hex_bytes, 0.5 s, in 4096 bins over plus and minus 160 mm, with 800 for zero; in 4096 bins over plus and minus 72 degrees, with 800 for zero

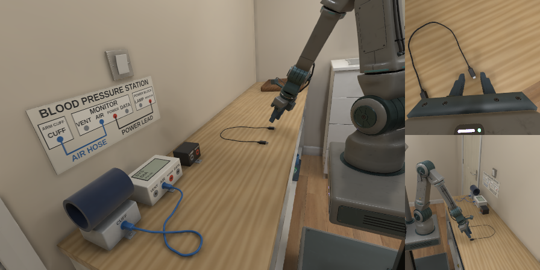R 293 351 918, -29 88 36, 78 0 62, 36. Base. Camera 1210, -5 39 92, 99 14 0

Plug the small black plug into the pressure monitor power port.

80B7EA80A77680B90FAC2800800800
